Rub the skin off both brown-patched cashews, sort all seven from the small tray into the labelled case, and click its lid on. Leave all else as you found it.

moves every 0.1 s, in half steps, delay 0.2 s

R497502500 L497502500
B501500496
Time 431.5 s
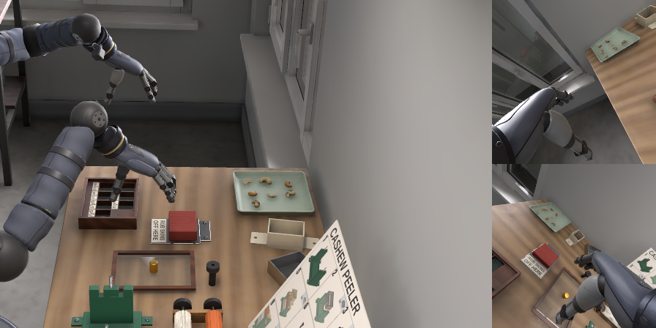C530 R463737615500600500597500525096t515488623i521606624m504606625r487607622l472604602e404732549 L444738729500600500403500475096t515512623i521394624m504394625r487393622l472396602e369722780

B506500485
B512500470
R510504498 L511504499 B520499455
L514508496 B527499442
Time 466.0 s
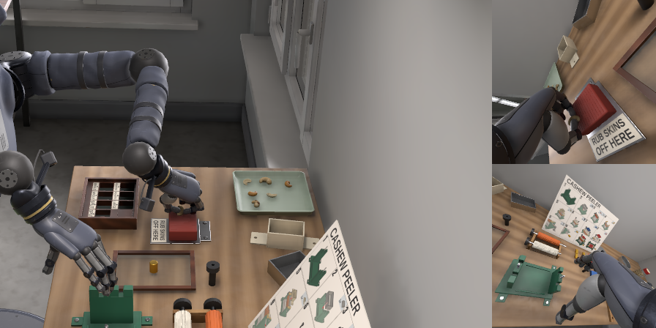C530 R446725529500600500597500477096t515488623i521606624m504606625r487607622l472604602e361725516 L485771649493591542401497490001t517466606i519445608m506455563r490457556l478458550e459704705

L457506498509500502500
L456506496509500502500
L486506498509500502500
L518506500509500502500
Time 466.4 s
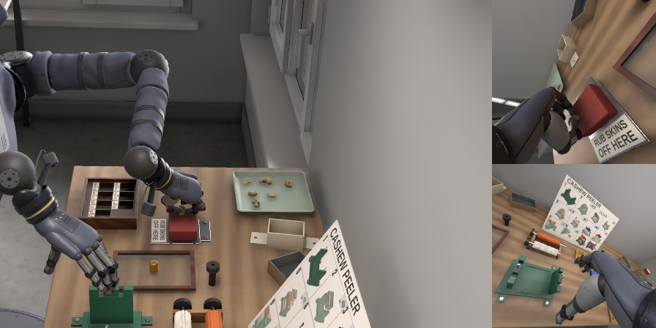C530 R446725529500600500597500477096t515488623i521606624m504606625r487607622l472604602e361725516 L483771649493588547401497490001t518465606i519444608m506455563r490457556l478458550e459704702

L541504504508500499500
L541504504506502500500
L511504502493502499500
L476504500479500497500e503496534
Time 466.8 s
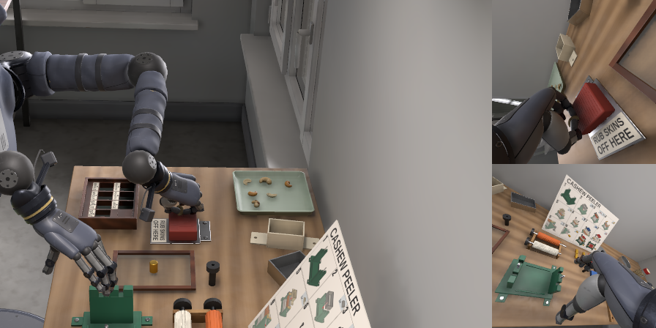C530 R446725529500600500597500477096t515488623i521606624m504606625r487607622l472604602e361725516 L485771649492585552401497490000t517465606i519445608m506455563r490457556l478458550e458705699

L456504499470500498500
L457504500469500500500
L489504501470500501500
L521504503470500498500
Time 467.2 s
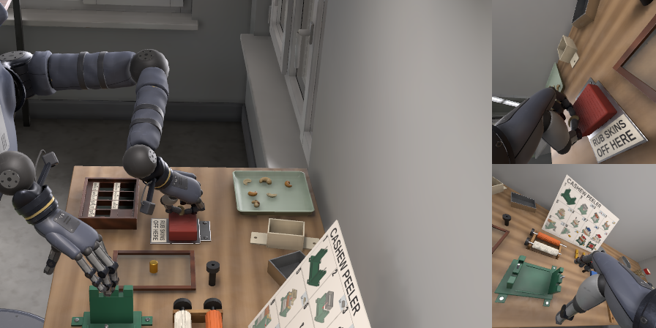C530 R446725529500600500597500477096t515488623i521606624m504606625r487607622l472604602e361725516 L483771649494591542400498491000t518465606i519445608m506455563r490457556l478458550e459704704

L541504504470500498500
L540504505470500498500
L510504503472500499500
L476502500477500499500
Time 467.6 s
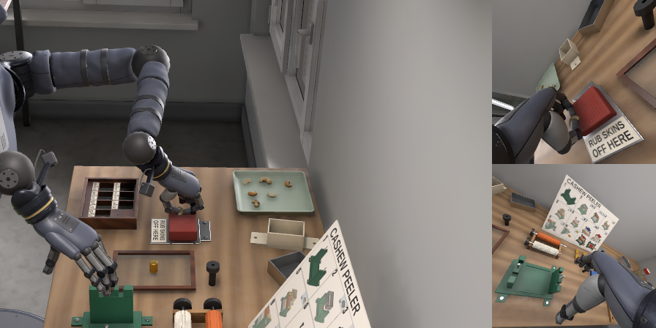C530 R446725529500600500597500477096t515488623i521606624m504606625r487607622l472604602e361725516 L485771648495598521400497491000t518465606i519445608m506455563r490457556l478458550e459706715

L457502498480502499500
L459502496480502499500
L489504501482500500500
L523504504484500500500
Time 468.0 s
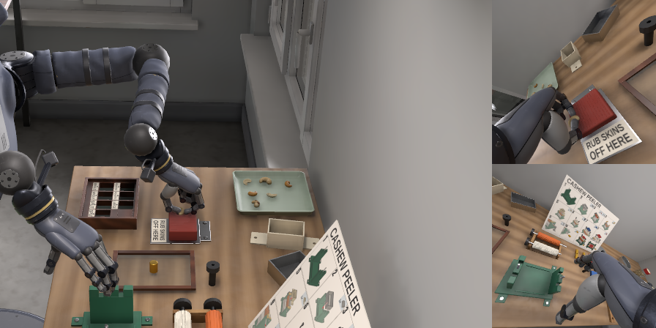C530 R446725529500600500597500477096t515488623i521606624m504606625r487607622l472604602e361725516 L483771648497600504400497492000t518465606i519445608m506455563r490457556l478458550e458709724

L541502504484500500500
L541502504484500500500
L511502502486500498500
L479502500486500498500
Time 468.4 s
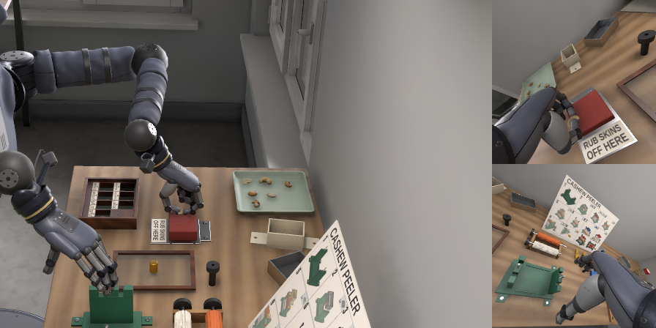C530 R446725529500600500597500477096t515488623i521606624m504606625r487607622l472604602e361725516 L485772648497600492400497493000t518465606i519445608m506455563r490457556l478458550e456712730

L459504499486500498500
L459504499484500500500
L489504498487500500500
L523504501487500500500
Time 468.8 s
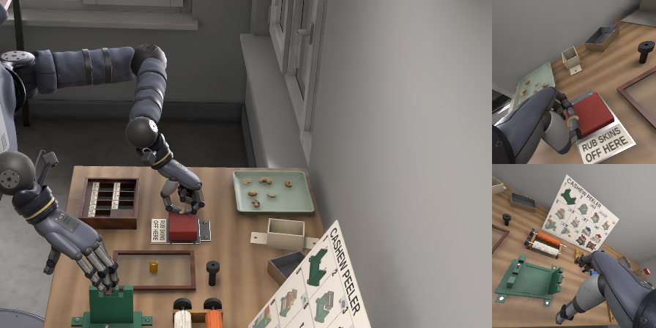C530 R446725529500600500597500477096t515488623i521606624m504606625r487607622l472604602e361725516 L483772647498598481400497493000t517465605i519445608m506455563r490457556l478458550e455714735

L541504504487500500500
L543504505489500498500
L511504502489500498500
L479504500487500500500e492504519
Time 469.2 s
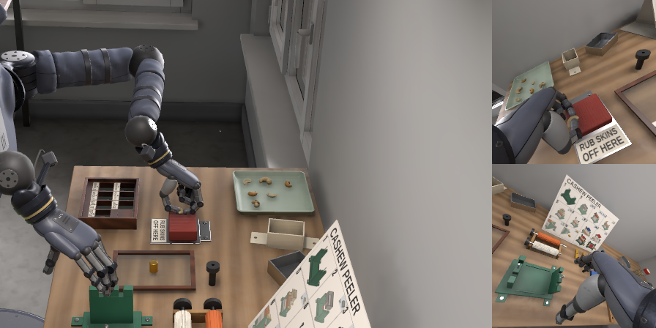C530 R446725529500600500597500477096t515488623i521606624m504606625r487607622l472604602e361725516 L485772647499596472400497493000t518465605i519446608m506455563r490457556l478458550e453717740

L459504499489500501500t499495498
L456504499490500499500
L470504498493500499500
hold
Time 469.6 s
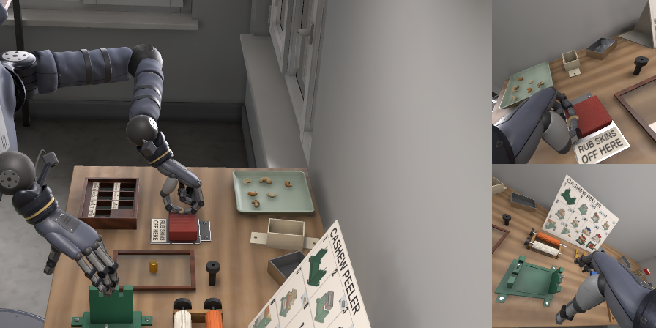C530 R446725529500600500597500477096t515488623i521606624m504606625r487607622l472604602e361725516 L482771647499593463400497494000t517465605i519445608m506455563r490457556l478458550e451718744

hold
hold
hold
L497504500
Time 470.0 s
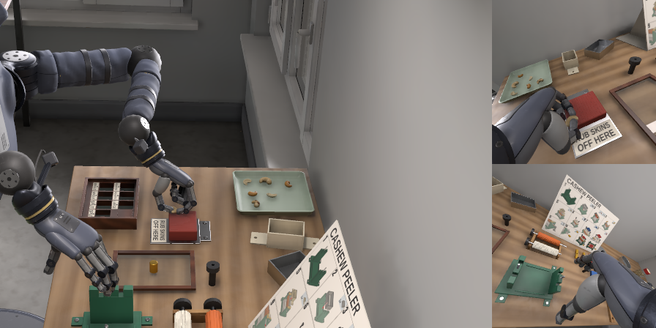C530 R446725529500600500597500477096t515488623i521606624m504606625r487607622l472604602e361725516 L480771646500592461400497494000t516464605i519445608m506455563r490457556l478458550e451719744

hold
hold
hold
hold
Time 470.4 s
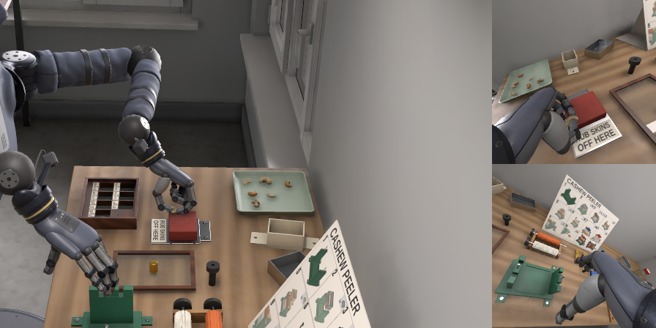C530 R446725529500600500597500477096t515488623i521606624m504606625r487607622l472604602e361725516 L480771646500592461400497494000t516464605i519445608m506455563r490457556l478458550e451719744

L498490496507498498500
L501478490515498495500
L507478477529496485500
L509488468541494480500
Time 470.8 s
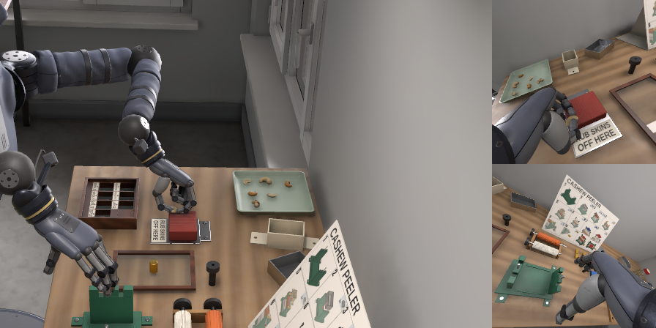C530 R446725529500600500597500477096t515488623i521606624m504606625r487607622l472604602e361725516 L479771646500593463400497493000t516465605i519445608m506455563r490457556l478458550e451718743

L510492467544494480500e530468391
L508496472537496482500e518468405
L506502484526498485500e509482437
L504508493515500492500
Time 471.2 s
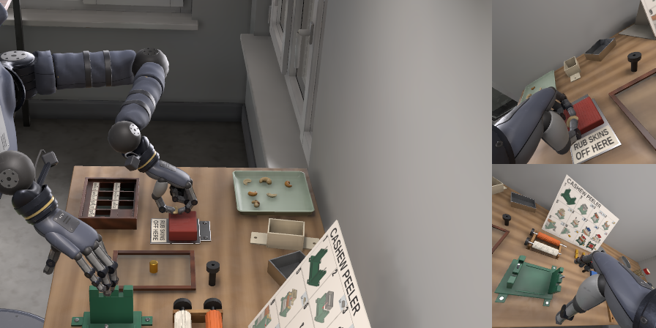C530 R446725529500600500597500477096t515488623i521606624m504606625r487607622l472604602e361725516 L482768642512598488401511491000t517465605i519445608m506455563r490457556l478458550e457713725

L503512497507500498500
L498516499503500500500
L500512500
hold
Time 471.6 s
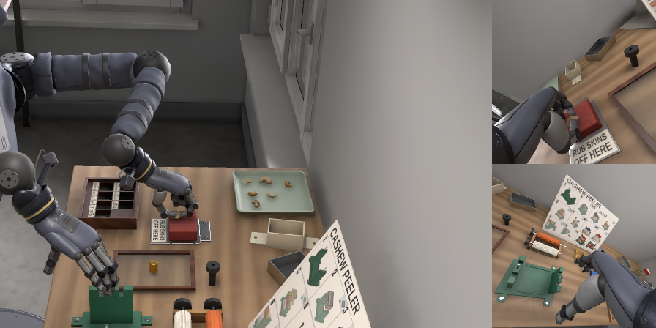C530 R446725529500600500597500477096t515488623i521606624m504606625r487607622l472604602e362726516 L483769640519598501402519492000t517465605i519445608m506455563r490457556l478458550e459711716

Lt502495499i502507496
hold
Lt501496499i501505497
Lt500498499i499502499
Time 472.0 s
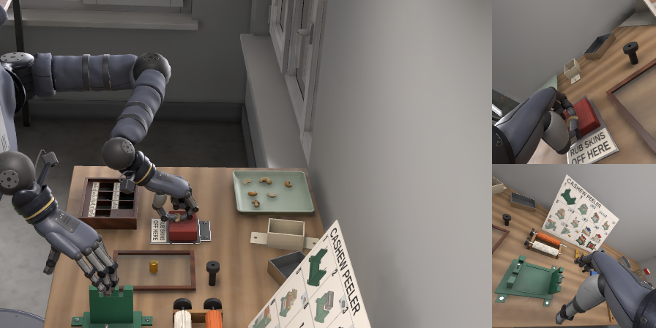C530 R446725529500600500597500477096t515488623i521606624m504606625r487607622l472604602e362726516 L483771640519598502402519492000t517465606i519445608m506455563r490457556l478458550e459712716

Lt499500499i499499500
Lt499502500i499498500
Lt500504500i500497499
Lt500505500i499496499
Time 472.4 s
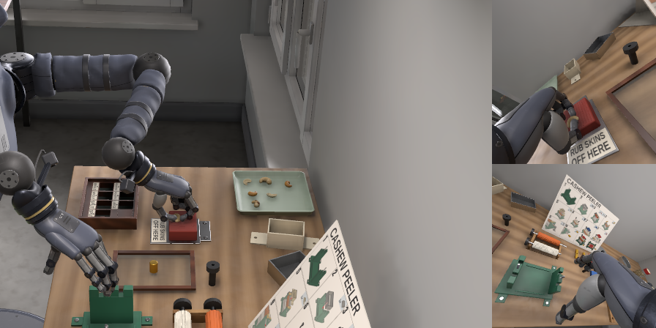C530 R446725529500600500597500477096t515488623i521606624m504606625r487607622l472604602e362726516 L483771640519598502402519492001t517465606i519445608m506455563r490457556l478458550e459712716

Lt500509500i499489500m500501505r500502503l500502504
Lt501505500i499491500m500502507r500502506l500501503
Lm500502508r500502506l501502505
Lm500500506r500500502l501501503
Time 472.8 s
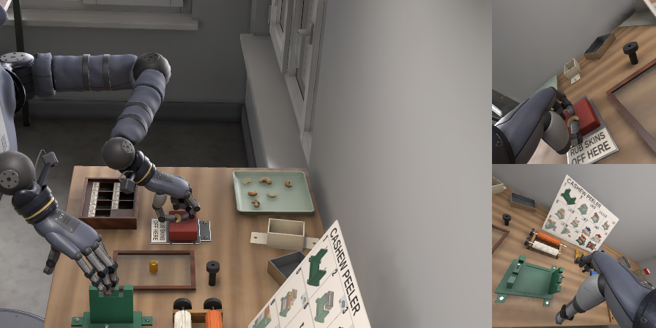C530 R446725529500600500597500477096t515488623i521606624m504606625r487607622l472604602e362726516 L483771640519598502402519492010t516472606i518438608m506455564r490458557l478459551e459712716

L500496500t500499500m500500504r500500502
L498482499r500500502l500500502
L494468500m500500501
L479460500499500507500r500500502l500500502
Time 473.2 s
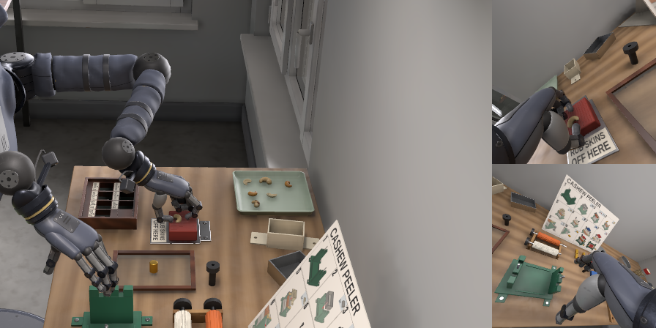C530 R446725529500600500597500477096t515488623i521606624m504606625r487607622l472604602e362726516 L483770640519598502402519492015t517474606i517433607m506457573r490459562l479461556e459711716

L459458499500500516500r500500502
L444464497499500520500l501500502
L439470498499500523500e500484497
L450478499500500518500e500484500
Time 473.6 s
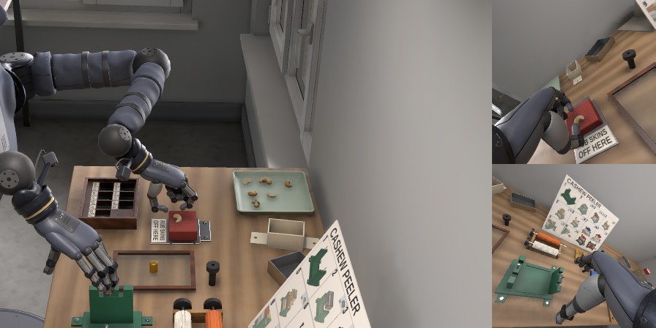C530 R446725529500600500597500477096t515488623i521606624m504606625r487607622l472604602e362726516 L478763639514599501401514492014t517473606i517433607m506457574r490459565l478461558e459708716

L467486498500500513500
L484494500
hold
hold
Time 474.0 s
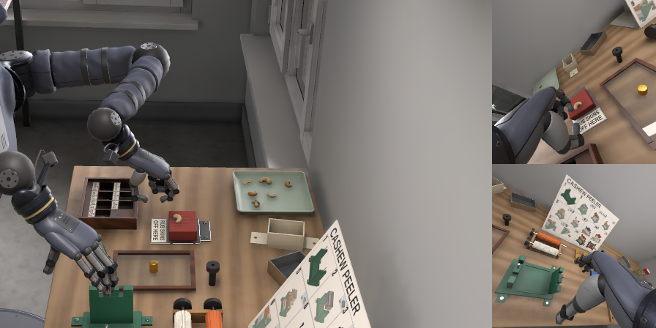C530 R446725529500600500597500477096t515488623i521606624m504606625r487607622l472604602e361725516 L467758639500600500400500492014t517473606i517433607m506457574r490459566l479461560e458705716

hold
hold
Lt504498501i499497502m500500502
Lt525486503i499482509m499501515r500501507l500501501
Lt543467496i500456508m497472545r499493532l499500516
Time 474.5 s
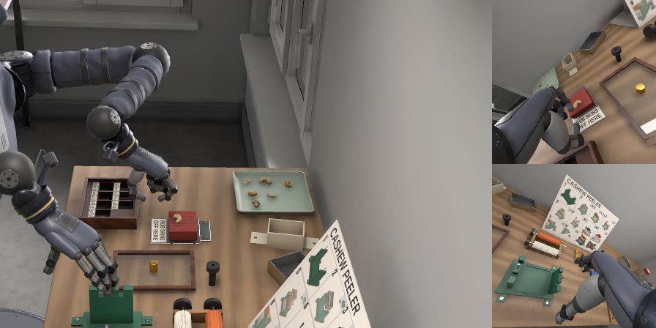C530 R446725529500600500597500477096t515488623i521606624m504606625r487607622l472604602e361725516 L467758639500600500400500492014t517473606i517432608m506457574r490459566l479461560e458705716

Lt543451482i506438493m497419543r494453553l492479539
Lt521445470i508448481m499399512r494408531l482437536
Lt495453469i508476486m501427485r494411499l480424509
Lt488472481i505491492l488446489
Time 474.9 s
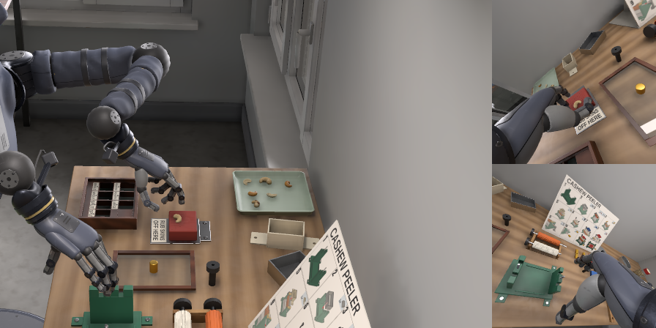C530 R446725529500600500597500477096t515488623i521606624m504606625r487607622l472604602e361725516 L467758639500600500400500492030t567434598i520375612m503402627r489433616l476451592e458705716

Lt489488493i503495495m500490491l497474483
Lt494497499m500493493r499492493l501490491
L496510499501498496500t497499501r499494494
L490526497502494486500e502500476
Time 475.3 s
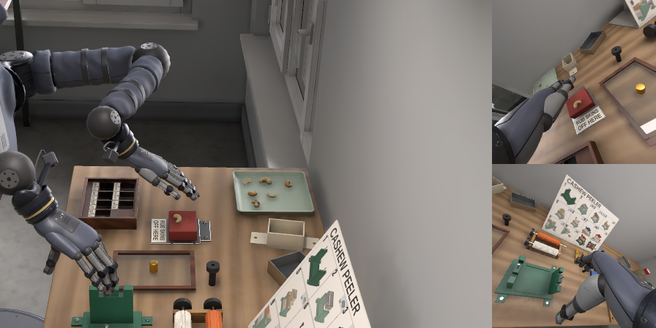C530 R446725529500600500597500477096t515488623i521606624m504606625r487607622l472604602e361725516 L467758639500600500400500492028t558397574i526358598m504350606r483360603l459380588e458705716

L482546493504488474500e502490446
L477564490506482463500e499488412
L477572490505480460500e495502395
L482564493506484463500e491524403
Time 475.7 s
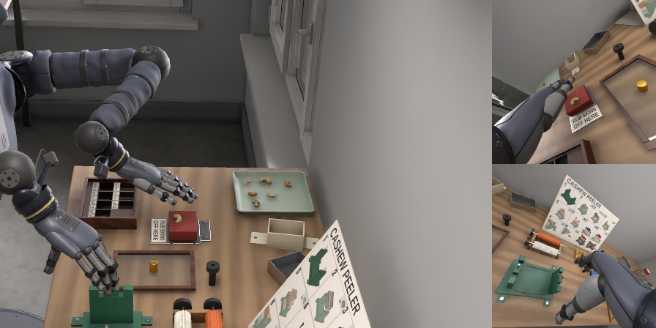C530 R446725529500600500597500477096t515488623i521606624m504606625r487607622l472604602e361725516 L465765638514599503402514486029t556396574i527357597m504347602r482355597l460377585e459705710

L487552497505488473500e493534431
L493540499503492484500
L497532500501496493500
L499526502
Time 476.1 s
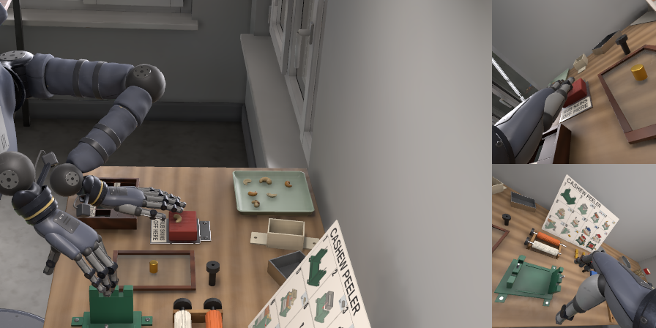C530 R446725529500600500597500477096t515488623i521606624m504606625r487607622l472604602e361724516 L462778637537592509411538476029t556396574i527357597m504347602r482355597l460377585e457710689

L498518499
L500508500
L502504501
L506502502i500502503
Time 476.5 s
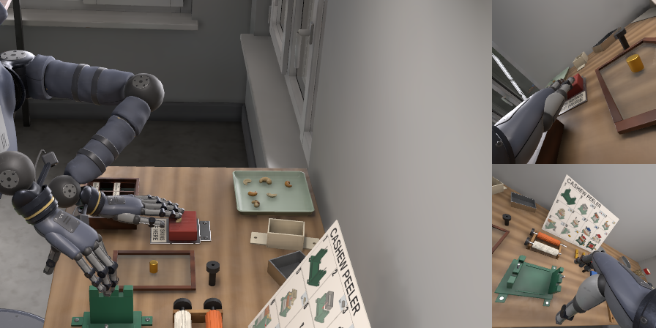C530 R446725529500600500597500477096t515488623i521606624m504606625r487607622l472604602e361724516 L462782637538592510411539476030t556396574i527355595m504347602r482355597l460377585e457713688

L510502503i500503504
L513500506i500503504
L516500506i500502503
L518502507
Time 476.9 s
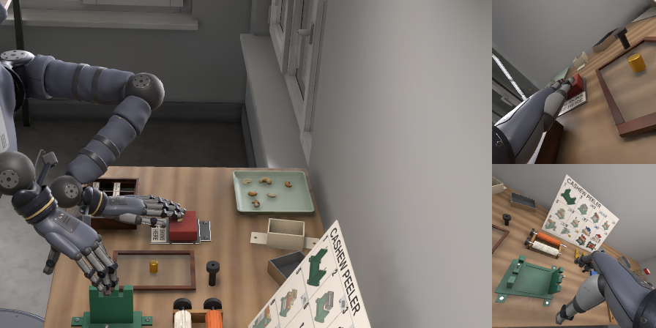C530 R446725529500600500597500477096t515488623i521606624m504606625r487607622l472604602e361724516 L463782637538592510411540476031t556396574i527354594m504347602r482355597l460377585e457713688

L518502507i500503503
L516502506i499504504
L516502506i499503503
L516502506i499504504
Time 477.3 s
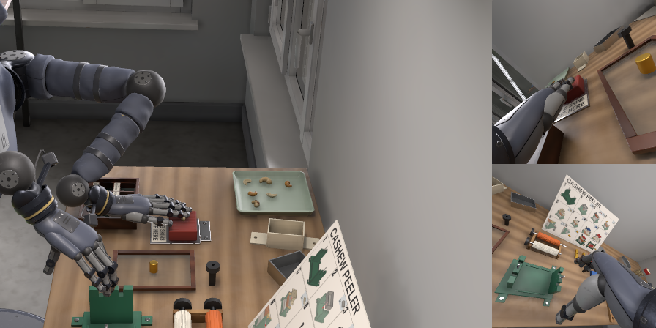C530 R446725529500600500597500477096t515488623i521606624m504606625r487607622l472604602e361724516 L467782639538592510411540476030t556396574i528355595m504347602r482355597l460377585e458712691

L515504505i499504504
L512502505
L507492504e500484506
L504474501500496503500
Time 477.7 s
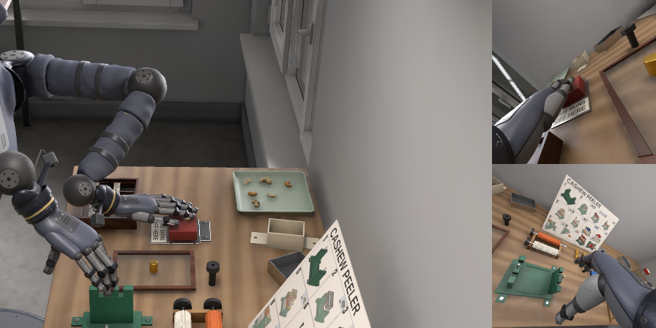C530 R446725529500600500597500477096t515488623i521606624m504606625r487607622l472604602e361724516 L470783640538592510411539476029t556396574i527358597m504347602r482355597l460377585e458712693

L502458494499490507500i499500501
L505450488495478515500i500498498e499476504
L510446482490468523500i501497497e494456495
L514442475487458528500e487436484
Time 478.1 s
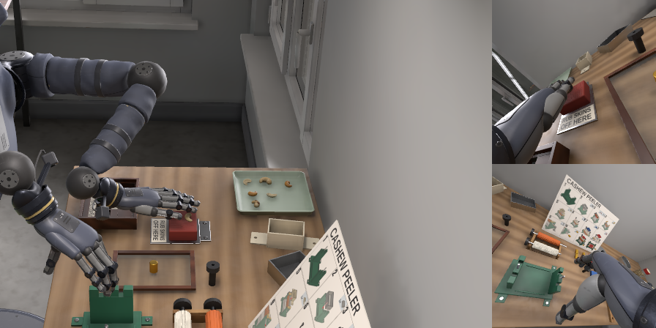C530 R446725529500600500597500477096t515488623i521606624m504606625r487607622l472604602e361725516 L471776639534593511411536471028t556396574i526359599m504347602r482355597l460377585e458708694

L518438473484454528500e486440483
L522440474481454528500e488454490
L523450480482462524500e493474496
L518466489488474516500e494482498
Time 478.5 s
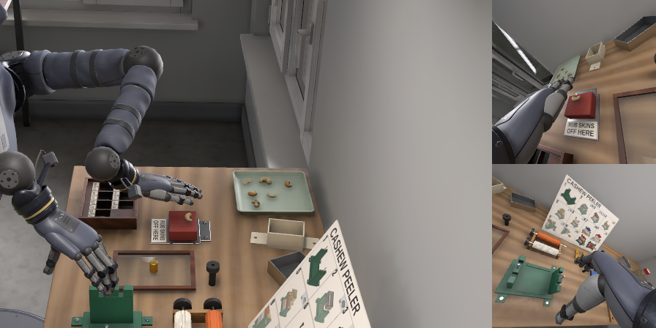C530 R446725529500600500597500477096t515488623i521606624m504606625r487607622l472604602e361725516 L473764634511599508420514441030t556396574i527356597m504347602r482355597l460377585e456697692

L511480496492486509500e496486499
hold
L500498500500498500500
L500500500
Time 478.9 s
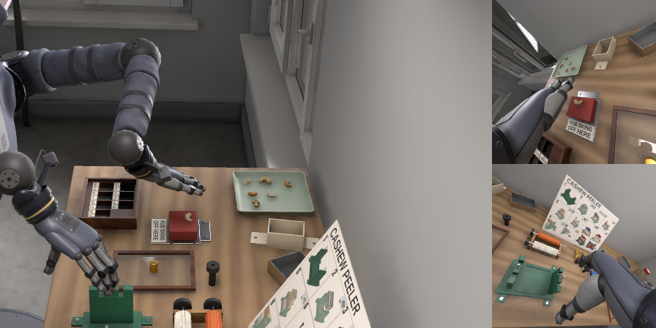C530 R446725529500600500597500477096t515488623i521606624m504606625r487607622l472604602e361725516 L476758631500600500431500428030t556396574i527356597m504347602r482355597l460377585e455692691

hold
Lt503502501i499502502m500501501
Lt517516510i496510510m499518514r500509508l500501502
Lt522545528i492520518m499570522r502547523l502517513
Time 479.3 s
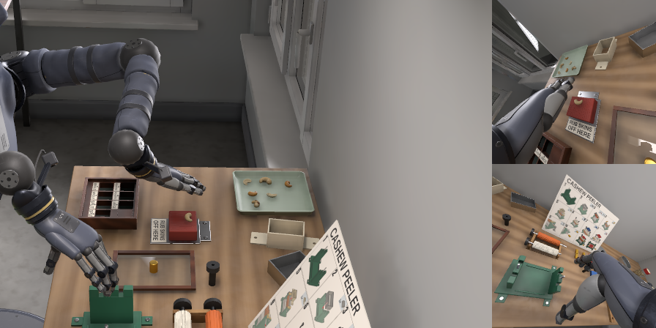C530 R446725529500600500597500477096t515488623i521606624m504606625r487607622l472604602e361725516 L476758631500600500431500427030t556396574i527356597m504347602r482355597l460377585e455692691

Lt501573543i490527520m501600489r506590505l511560515
Lt459588540i492525516m503581459r507587464l517579484
Lt444568522i496518509m502536457r505551450l513557462
Lt455542503l510520463
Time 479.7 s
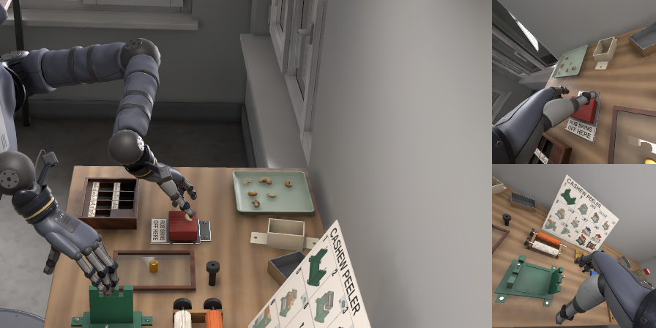C530 R446725529500600500597500477096t515488623i521606624m504606625r487607622l472604602e361725516 L476758631500600500431500428029t572454612i517381617m505439610r487431614l468422603e455692691

Lt478520497m500502493l505502483
Lt491509498m500500495r500500494l502500494
Ll501500498
Lr500500498
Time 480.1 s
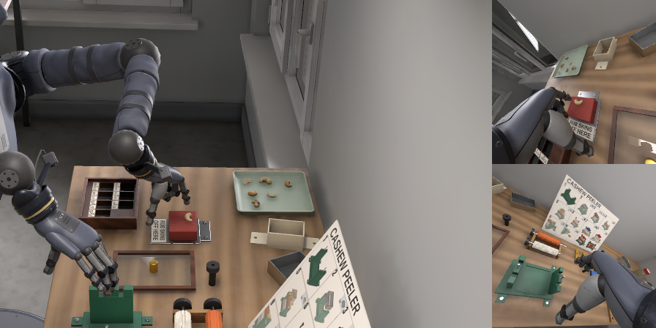C530 R446725529500600500597500477096t515488623i521606624m504606625r487607622l472604602e361725516 L476758631500600500431500428070t518511624i515394623m506457577r490460570l479461561e455692691

L502500501500502500500t499494502i500510502
L505502507500508500500t499486502i500518499
L509502511500514500500t500486501i500516496
L511504515500520500500t500491499i500513488
